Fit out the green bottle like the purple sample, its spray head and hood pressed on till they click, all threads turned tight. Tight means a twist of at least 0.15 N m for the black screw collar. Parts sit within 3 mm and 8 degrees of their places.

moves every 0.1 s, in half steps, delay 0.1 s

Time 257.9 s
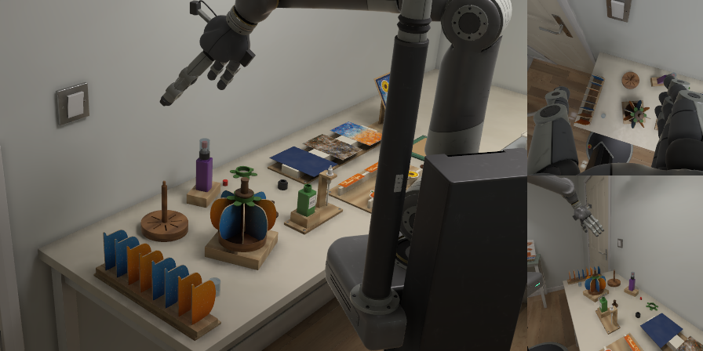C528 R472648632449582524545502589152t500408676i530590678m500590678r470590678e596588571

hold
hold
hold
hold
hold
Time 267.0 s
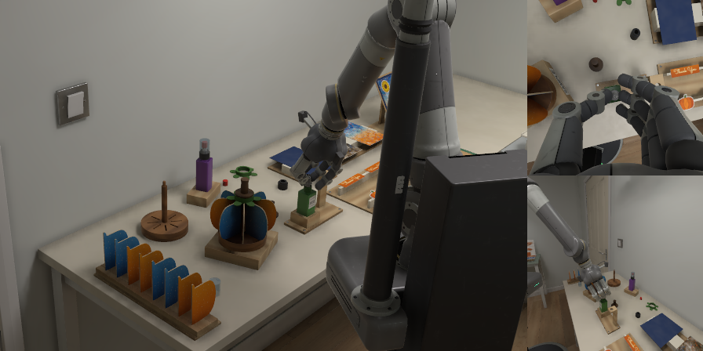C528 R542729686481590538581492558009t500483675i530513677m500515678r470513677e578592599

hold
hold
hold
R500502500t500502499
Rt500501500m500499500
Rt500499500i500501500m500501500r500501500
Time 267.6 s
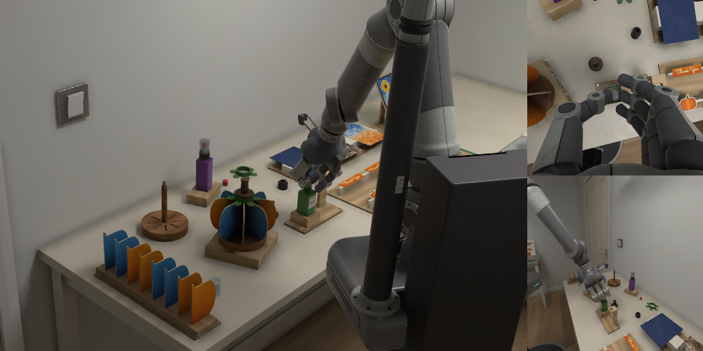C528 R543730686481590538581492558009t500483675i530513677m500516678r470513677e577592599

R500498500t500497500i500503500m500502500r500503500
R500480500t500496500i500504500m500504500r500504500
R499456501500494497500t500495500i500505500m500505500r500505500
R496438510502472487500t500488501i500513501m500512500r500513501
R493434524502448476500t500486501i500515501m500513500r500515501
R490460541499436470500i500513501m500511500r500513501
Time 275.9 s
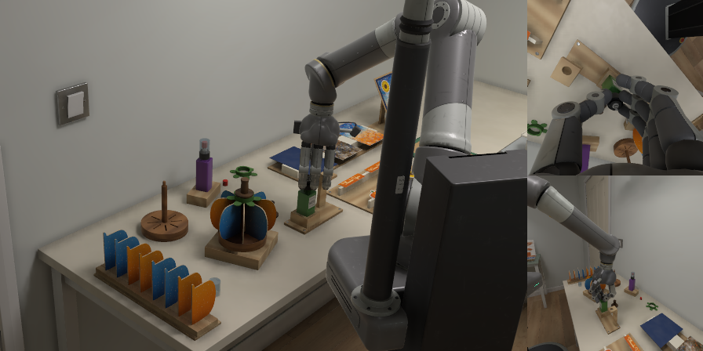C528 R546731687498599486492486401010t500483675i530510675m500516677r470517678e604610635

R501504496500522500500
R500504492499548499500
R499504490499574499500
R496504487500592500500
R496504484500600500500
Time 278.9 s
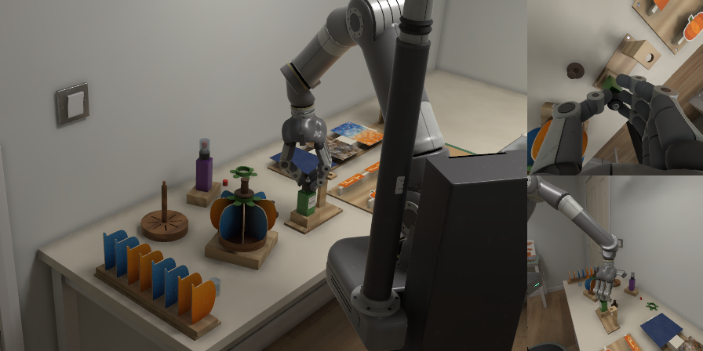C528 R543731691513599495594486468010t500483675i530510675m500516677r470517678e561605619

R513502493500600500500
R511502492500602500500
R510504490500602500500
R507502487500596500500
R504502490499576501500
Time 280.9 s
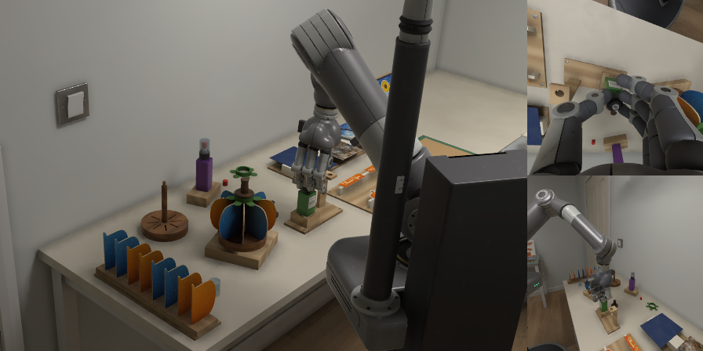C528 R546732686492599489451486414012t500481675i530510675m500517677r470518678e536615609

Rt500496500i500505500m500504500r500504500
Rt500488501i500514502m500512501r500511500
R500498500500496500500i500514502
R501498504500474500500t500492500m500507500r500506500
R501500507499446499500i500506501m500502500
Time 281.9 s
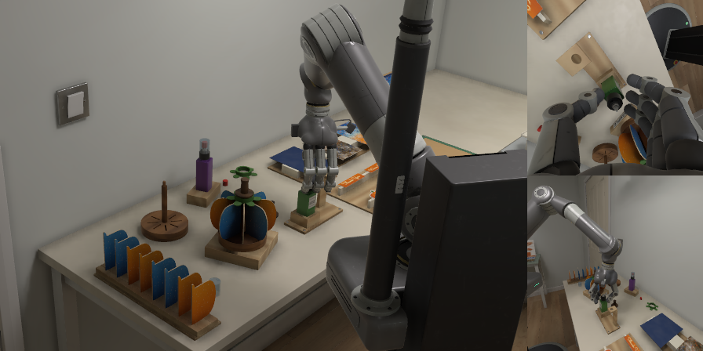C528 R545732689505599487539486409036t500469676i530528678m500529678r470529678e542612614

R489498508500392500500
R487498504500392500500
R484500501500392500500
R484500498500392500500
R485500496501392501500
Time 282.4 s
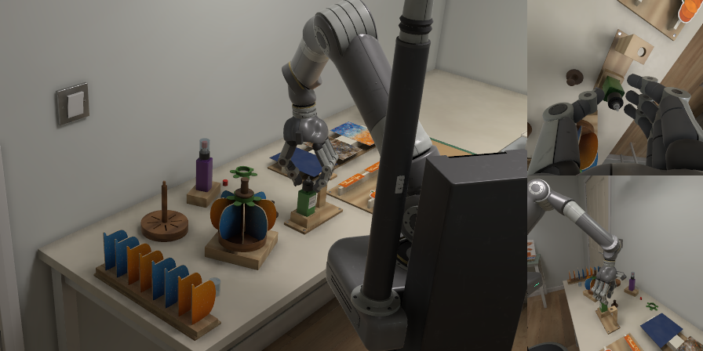C528 R542732691514599497598486490036t500469676i530528678m500529678r470529678e548607612

R487500490501392501500
R489498489500392500500
R492498486500392500500
R495500486500394500500
R497500486500398500500
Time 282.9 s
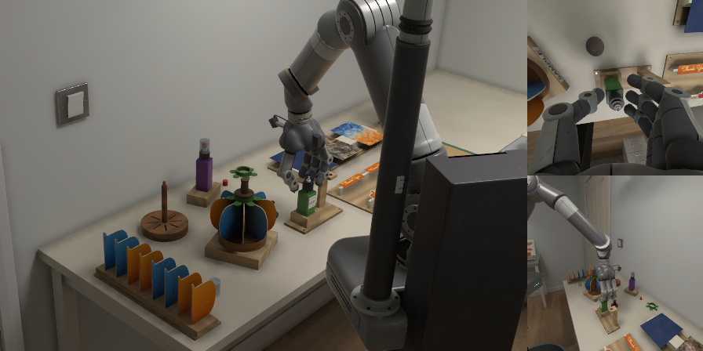C528 R538732688509599511557486581036t500469676i530528678m500529678r470529678e560600609

R500500486499404501500
R504500487499410501500
R506500489500414500500
R506500489500416500500
R507500490500418500500
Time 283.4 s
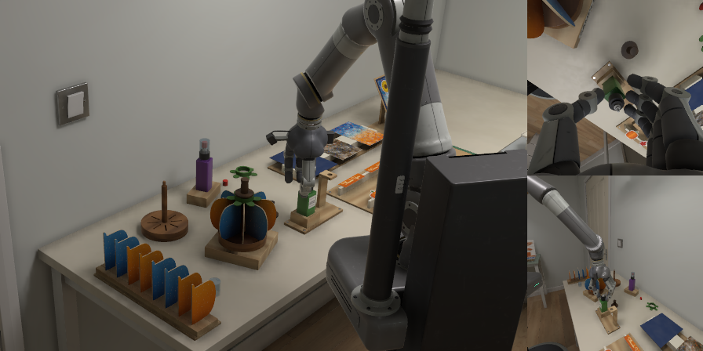C528 R538732685497599514472485595036t500469676i530528678m500529678r470529678e572597609

R510500493499420501500
R510498496499420501500
R510500496500420500500
R511500497499420499500
R513500499499418499500
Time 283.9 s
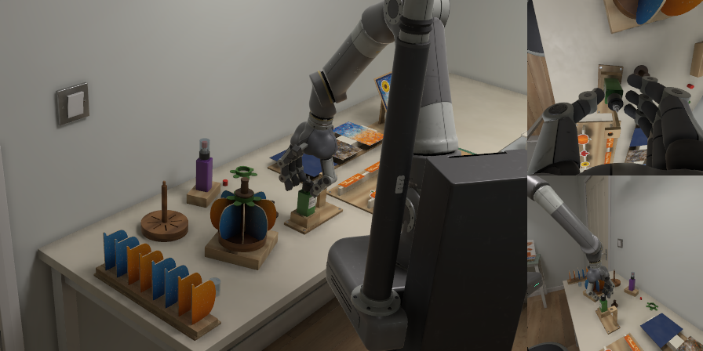C528 R541732683488599508413486547036t500469676i530528678m500529678r470529678e581596612

R513500502500416500500
R513500502500416500500
R511500506500414500500
R510500507500410500500
R511502509497406500500
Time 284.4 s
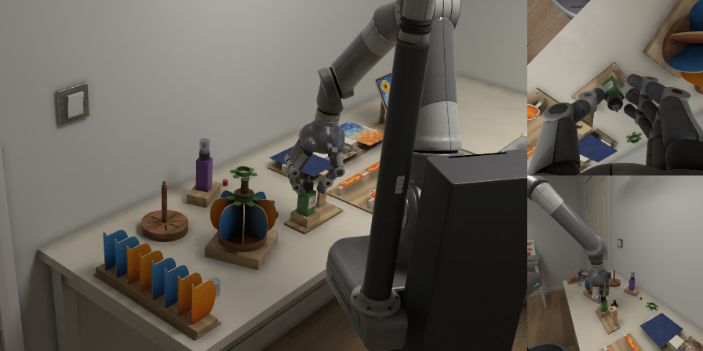C528 R544732683486599497406486468036t500469676i530528678m500529678r470529678e587599619

R508500511499400499500
R505500514500396500500
R503500514500394500500e504520533
R501502516500406500500e498518527
R498502513500426500500
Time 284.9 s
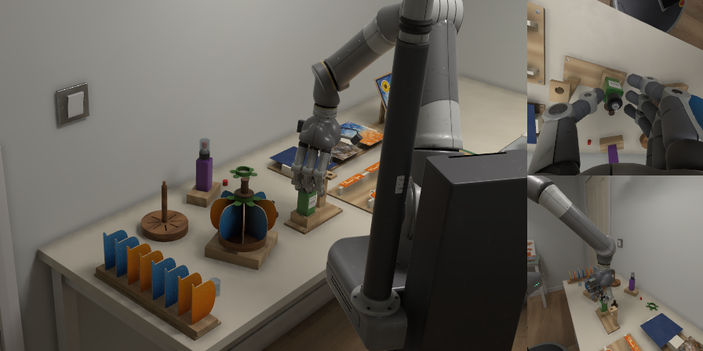C528 R546732687496599487475486404036t500469676i530528678m500529678r470529678e590604628

R500500508500452500500
hold
hold
R497500500500500500500t500501500i500499500
Rt500505500i500495500m500495500r500495500
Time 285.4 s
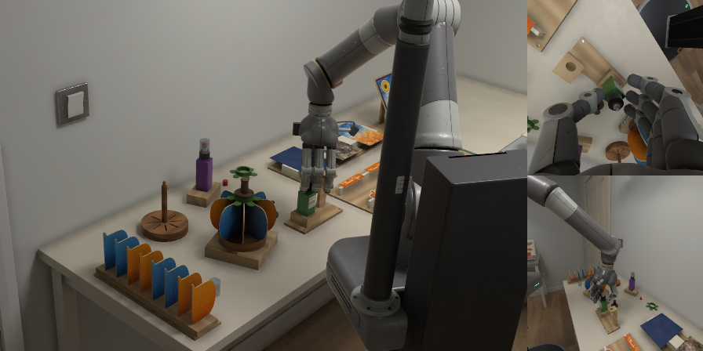C528 R546732688500599486503486401036t500469676i530528678m500529678r470529678e590606630

R500500500
Rt500505500i500495500m500495500
Rt500505500i500495500m500495500r500495500
Rt500505500i500495500m500495500r500495500
Rt500505500i500495500m500495500
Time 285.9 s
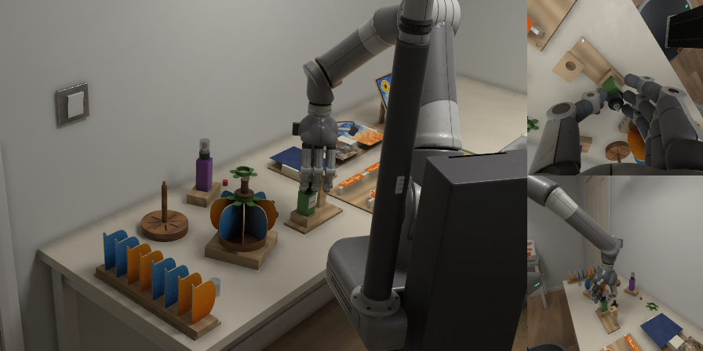C528 R546732688500599486503486401024t500475676i530522678m500523678r470523678e590606630

Rt500505500i500495500m500495500r500495500
Rt500505500i500495500m500495500r500495500
Rt500505500i500495500m500495500r500495500
Rt500501500i500499500m500499500r500499500
Rt500507497i500498499m500497498r500497498
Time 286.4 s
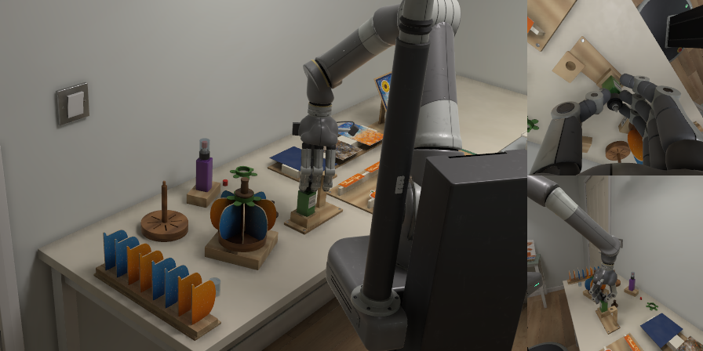C528 R546732688500599486503486401014t500480676i530515678m500517679r470518679e590606630

Rt500513494i500495497m500494497r500493497
Rt500517492i500493497m500491496r500491496
Rt500515493r500491497
R500500497500516500500t500514494m500491497r500489496
R501500496500538500500
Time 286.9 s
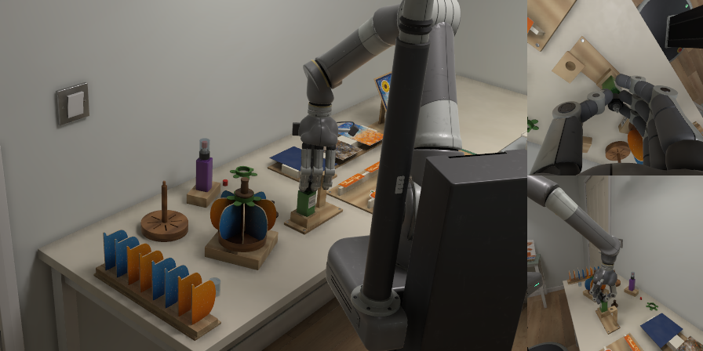C528 R546732688499599486498486401009t500484674i530508675m500517677r470518678e590606630

R503500492500564500500t500513495
R503502486500588500500
R499500484500598500500
R496500484500600500500
R493500487501600499500
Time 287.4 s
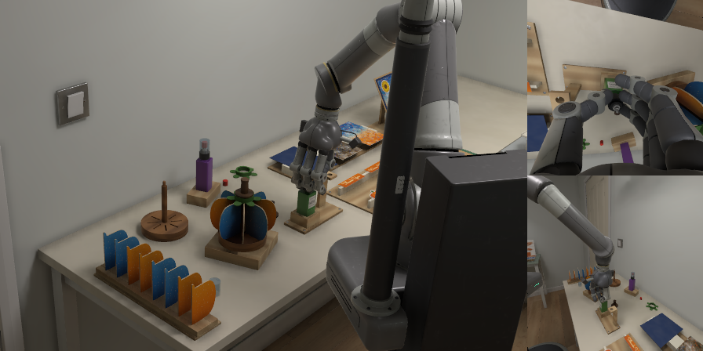C528 R545732685489599491427485433009t500484675i530508675m500517678r470518678e588601623

R492500489500598500500
R492500491500594500500
R490500493500590500500
R489500494500588500500
R489500497500586500500
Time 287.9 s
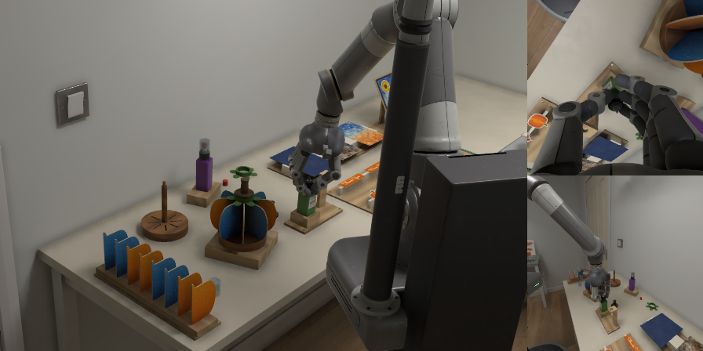C528 R543732683486599503402486516009t500484675i530508675m500517678r470518678e583597614

R489500500500582500500
R489500500500580500500
R489500503500580500500
R490500504500582500500
R491500506500582500500
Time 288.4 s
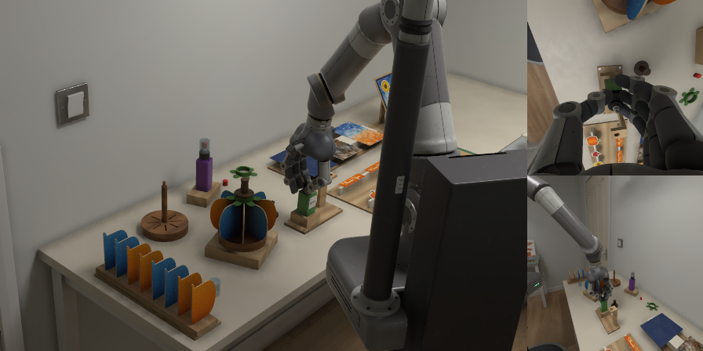C528 R540732684492599513443485581009t500484675i530508675m500517678r470518678e575596610

R490500507500580500500
R491500508500582500500
R494502511500586500500
R496502513500592500500
R497500514500596500500
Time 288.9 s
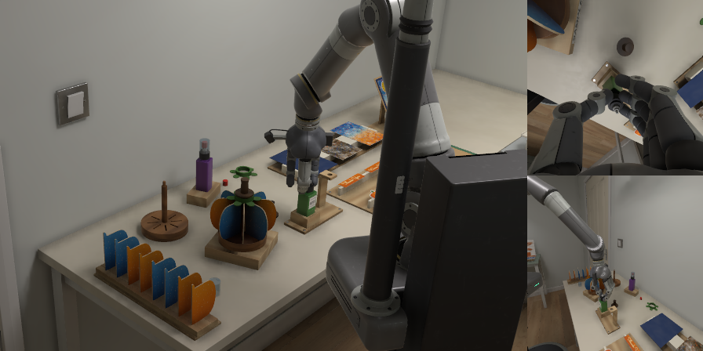C528 R538732687504599514521485597009t500484675i530508675m500517677r470518678e565599609

R500500514500600500500e446520502
R504502513500602500500
R505502511500600500500
R508502511500600500500
R510502510500600500500
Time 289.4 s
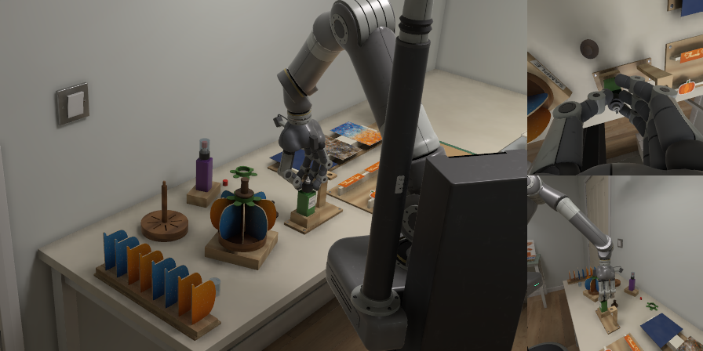C528 R540732690514599505592486537009t500484675i530508675m500517677r470518678e551605611

R513500507500600500500
R514500506501602501500
R514502503501602501500
R516502499500600500500
R514500497500600500500
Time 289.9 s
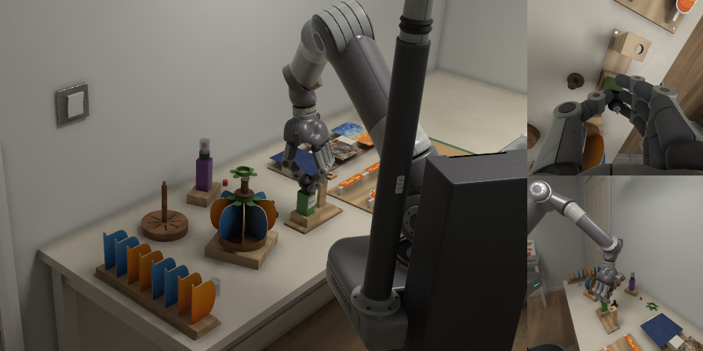C528 R543733691511599492581486444009t500484675i530508675m500517677r470518678e544611614

R511500495500598500500
R511502492500590500500
R510500490500584500500
R507500490500580500500
R504502490500574500500t500512495r500487495
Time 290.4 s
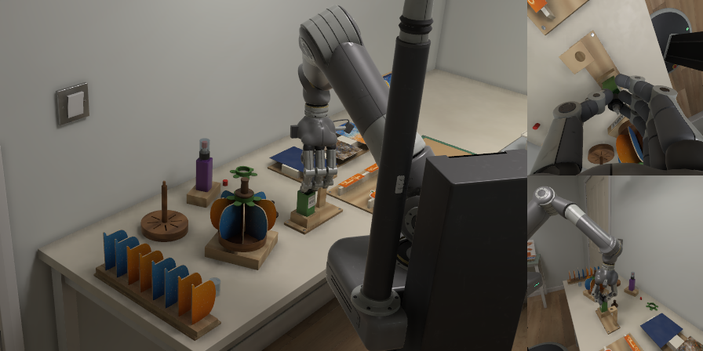C528 R546733688501599486509486401005t500485674i530508675m500514677r470519678e539614613

R503502492500568500500i500499500r500485495
R502502493500560500500m500497499r500483494e466522485
R497502494500548500500t500511495m500497499r500488496e449536482
R496500499500534500500i500498500r500487497e455534485
R497500503500516500500
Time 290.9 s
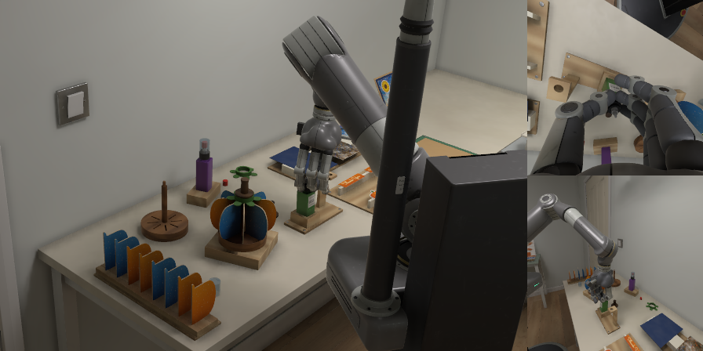C528 R546733686493599487460486410000t500490673i530507675m500510675r470520678e530620609

Rt500509496m500497500
Rt500509496r500485495
Ri500499500m500496499
Rt500505498m500498499r500491498
R497502503t500501500i500501500m500500499r500499500e487512498
Rt500499500i500502500m500502500r500501500e482516498
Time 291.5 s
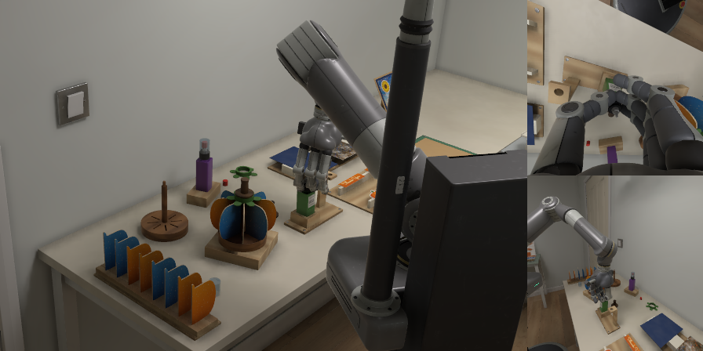C528 R546733686493599487458486410000t500490673i530505675m500509676r470521680e528621609

Rt500497500i500504500m500503500r500502500e484516498
Rt500496499i500505500m500504500r500503499
R499500501t500491501i500511501m500509501r500506499
Rt500478502i500520502m500521501r500513498
Rt500474502i500520502m500523501r500510499
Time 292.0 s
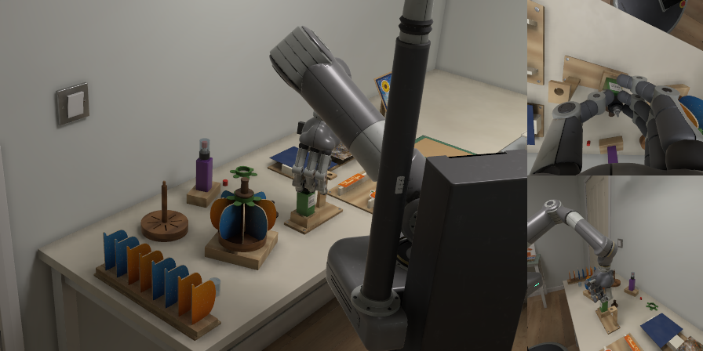C528 R546733686493599488458486410015t500481674i530517676m500520677r470528679e526623608

R500492500t500482502i500515502m500514501r500505499
R501478501t500493501i500508501m500505501e497498491
R494464506500494500500m500499501r500499500e492504489
R480454514501480501500r500499500e499498493
R469456525501466504500e513488504
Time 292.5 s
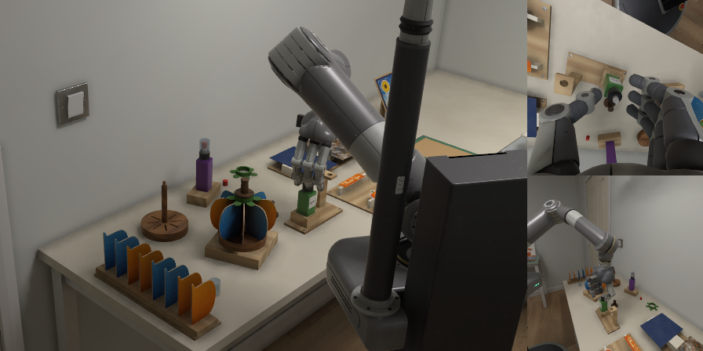C528 R544725688494599488465486407044t500465676i530532678m500533678r470533678e526623606

R460470536503454506500
R460484536503454506500
R466490528503464506500
R480494517501478504500
R493496507
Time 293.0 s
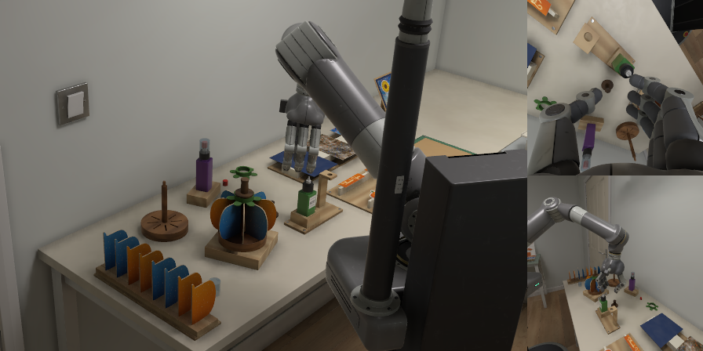C528 R535720696494599487500487401044t500465676i530532678m500532678r470533678e529621611

hold
hold
R501500499
hold
Ri500501501
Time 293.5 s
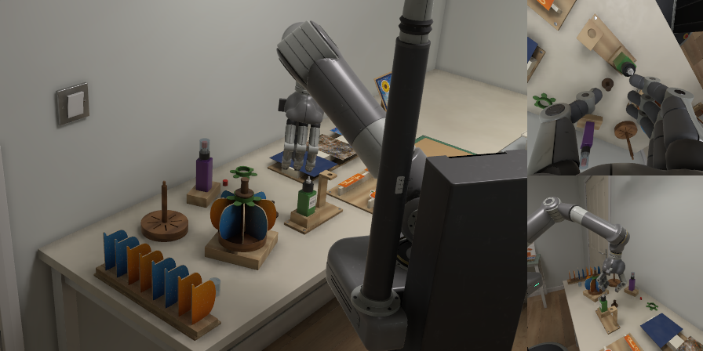C528 R535720696493599487500487401044t500465676i530532678m500532678r470533678e530621611

Rt500493503i500511503m500507502r500511503
Rt500475506i500536504m500525505r500535504
Rt500457504i500572491m500544503r500572491
Rt500453499i500569485m500549498r500569485
Ri500551480m500536495r500551480
Ri500525485r500524486
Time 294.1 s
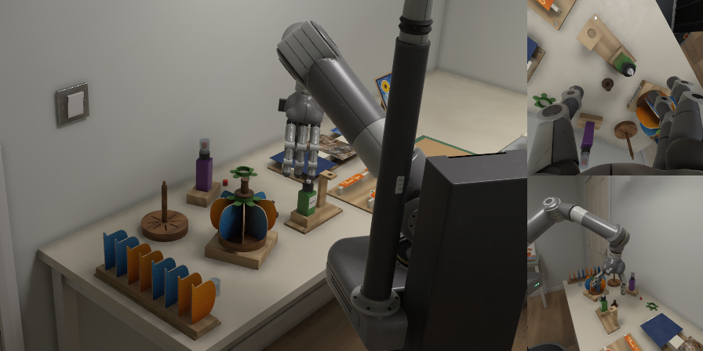C528 R535720696493599487500487401141t500419680i530608669m500584680r470609669e529621611

Rt500487496i500516488r500515489
Rt500492497i500509493r500510492
R500498500500498500500t500498498i500506495m500497500
R500482500501488501500t500510499m500488500
R497464503506474503500
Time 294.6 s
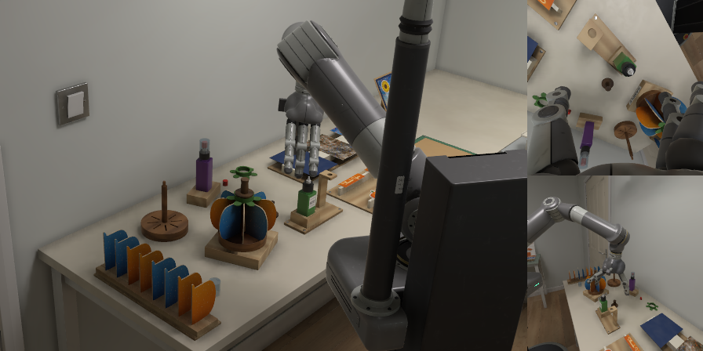C528 R535719696493599488504488401150t500412676i530624657m500586679r470624657e530620611

R490456510511454506500t500511499m500490499
R481460518515436507500t500508499m500490499
R474480528521428507500t500507500m500489500
R467502535524426507500t500506500m500488500
R463520539525428506500t500507500m500488500
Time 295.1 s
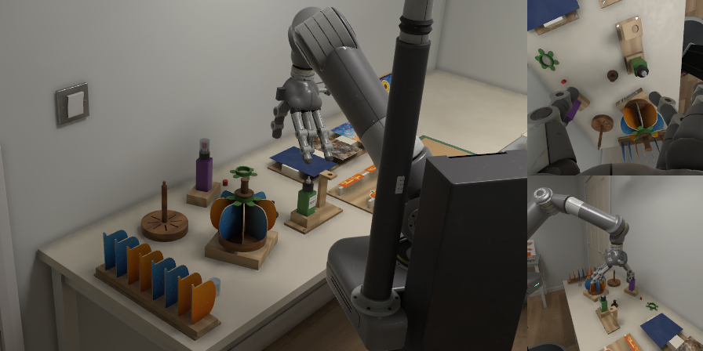C528 R529712702491600500560505420119t500425676i530624657m500568678r470625657e538613608

R461530540527430502500t500507500m500488500
R460536542527428499500t500508500m500488500
R458540543524428496500t500508500m500488500
R457542545521428493500t500509500m500488500
R456542546517426489500t500509500m500488500
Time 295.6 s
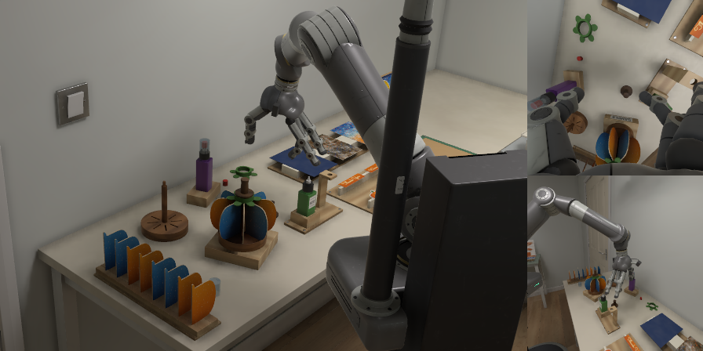C528 R517721715488598515597514482091t500436676i530624657m500550678r470625657e539615615

R457540547513426487500t500509500m500488500
R457542547509426486500t500510500m500488500
R457542547502426484500t500510500m500488500
R455542549497426483500t500509500m500488500
R457542547496426484500t500511500m500489500
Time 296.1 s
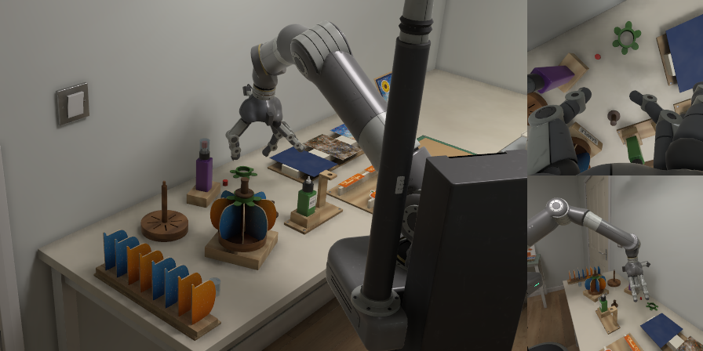C528 R505732728493599512585500553061t500448676i530624657m500532678r470625657e536630631

R460542545496428487500t500512500m500495500
R468536536497442491500t500512500m500496500
R480528525497458494500t500512500
R489514511499478499500t500513500
R497504503500494500500t500502499m500498499
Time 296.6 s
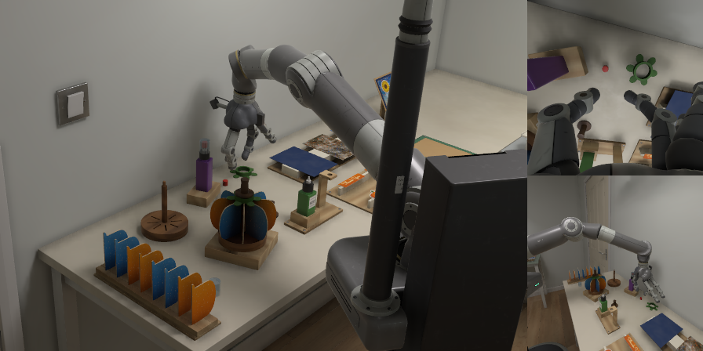C528 R498741737498600506550496586038t500464676i530624657m500525678r470625657e537648644

Rt500505498i500497503m500491497r500498501
R500500500t500506500i500501500m500499500r500500499
Rt500507499i500498502m500494499r500498501
Rt500511498i500493506m500489497r500495504
Rt500499500i500500499m500503501r500501499
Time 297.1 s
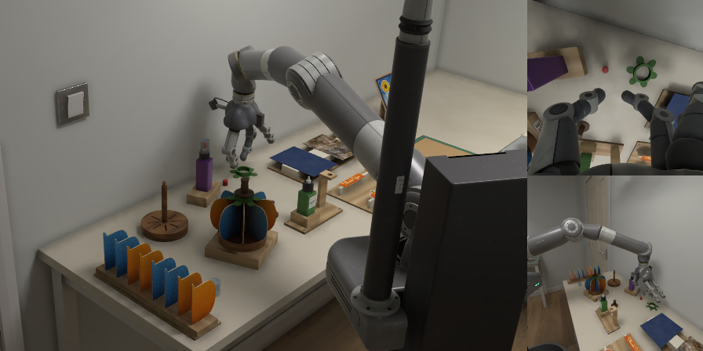C528 R498741737497600506550496586022t500473675i530622659m500518676r470622658e537648644

Rt500500501m500507502r500502499
Ri500505496
Rr500502499
R500500500500502500500
R499504499499518501500
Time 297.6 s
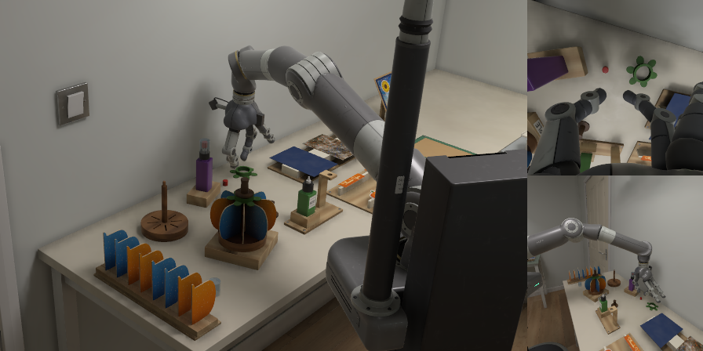C528 R497741737497600506551496586028t500473676i530625656m500524678r470625657e537648644

R496510499497540500500
R493514498499560499500
R493518498499574499500
R490518498500580500500
R487518498501580499500
